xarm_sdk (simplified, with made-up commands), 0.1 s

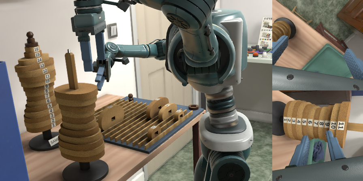R 432 -57 291, 3 91 -42, -16 42 89, 33. L 316 327 469, 0 0 -100, 0 100 0, 110. Base. Camera 64 1143 654, 18 -94 -31, -98 -16 -8
right.set_servo_cartesian([431.9, -56.7, 290.9, 115.1, 9.4, -177.8])
right.set_gripper_position(254)
left.set_servo_cartesian([315.9, 326.6, 468.5, -180.0, 0.0, -180.0])
left.set_gripper_position(850)
base.move(0.0, 0.0, 0.0)

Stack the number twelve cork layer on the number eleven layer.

right.set_servo_cartesian([435.9, -71.7, 274.4, 123.3, 9.6, -170.4])
left.set_servo_cartesian([316.0, 326.7, 468.5, -180.0, 0.0, -180.0])
base.move(0.1, 0.0, 0.0)
